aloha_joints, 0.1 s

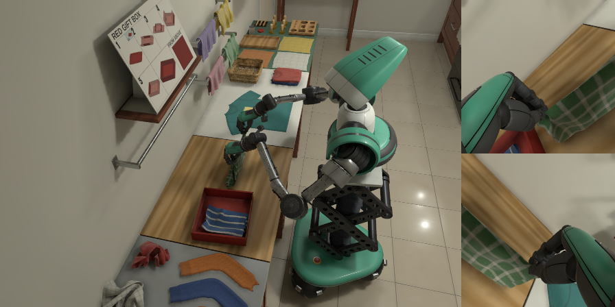R joints 54 38 -49 114 29 -82 44, 546 -105 152, 14 -2 -99, 98 16 13, 0, tips 16 40 125, 22 53 127, 5 52 126, -13 47 122, -27 49 109. L joints 51 37 -46 113 29 -81 42, 549 110 154, 14 0 -99, -98 17 -14, 0, tips 14 -43 124, 22 -50 126, 3 -51 126, -13 -47 122, -28 -49 110. Torso joints 256. Base. Camera 195 1247 1303, 22 -70 -68, -97 -25 -6
[0.897, 0.653, -0.796, 1.980, 0.510, -1.418, 0.725, 0.00, 0.014, -0.043, 0.124, 0.022, -0.050, 0.126, 0.003, -0.051, 0.126, -0.013, -0.047, 0.122, -0.028, -0.049, 0.110, 0.938, 0.661, -0.857, 1.984, 0.508, -1.430, 0.771, 0.00, 0.016, 0.040, 0.125, 0.022, 0.053, 0.127, 0.005, 0.052, 0.126, -0.013, 0.047, 0.122, -0.027, 0.049, 0.109, 0.256, 0.000, 0.000, 0.000]

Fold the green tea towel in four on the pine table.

[0.815, 0.700, -0.816, 2.059, 0.411, -1.361, 0.779, 0.00, 0.022, -0.084, 0.097, 0.018, -0.025, 0.112, 0.005, -0.037, 0.118, -0.013, -0.046, 0.122, -0.028, -0.049, 0.110, 0.861, 0.711, -0.882, 2.063, 0.409, -1.370, 0.833, 0.00, 0.021, 0.086, 0.098, 0.018, 0.025, 0.112, 0.005, 0.037, 0.118, -0.013, 0.047, 0.122, -0.027, 0.049, 0.109, 0.256, 0.000, 0.000, 0.000]
